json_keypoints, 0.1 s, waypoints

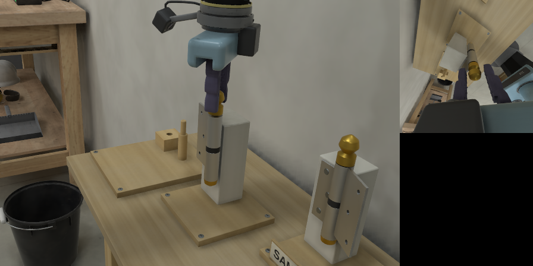R 621 -56 173, 0 -1 -100, -73 -69 1, 30. Camera 332 -520 371, 44 79 -43, 88 -47 5
{"arm": {"points": [621.0, -55.0, 293.4, 638.6, -38.9, 173.2, 602.4, -73.0, 173.6]}}

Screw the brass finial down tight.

{"arm": {"points": [612.3, -51.9, 293.2, 615.3, -27.8, 173.1, 609.0, -77.2, 173.4]}}
